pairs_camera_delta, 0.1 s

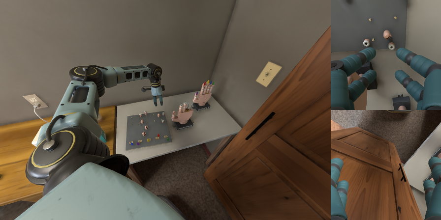R 364 -15 80, 0 70 71, -78 -45 44, 112, tips 19 -66 131, 19 66 131, -19 66 131, -19 -66 131. L -46 -53 740, 7 70 72, -12 -71 70, 26, tips 18 22 131, 19 -21 131, -19 -22 131, -19 21 131. Base. Head 39 46. Camera 652, 0 -70 -72

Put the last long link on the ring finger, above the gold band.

R: position x=+0 y=+0 z=+0 | L: position x=-52 y=+18 z=+42 rotation rx=+0.4 ry=-3.5 rz=-4.3 grip=+1 thumb thumb_x=+0 thumb_y=-1 thumb_z=+0 index index_x=+0 index_y=+0 index_z=+0 middle middle_x=+0 middle_y=+1 middle_z=+0 ring ring_x=+0 ring_y=-1 ring_z=+0 | base forward=+0 left=+0 turn_left=+0.0 | head pan=-0.1 tilt=+0.0
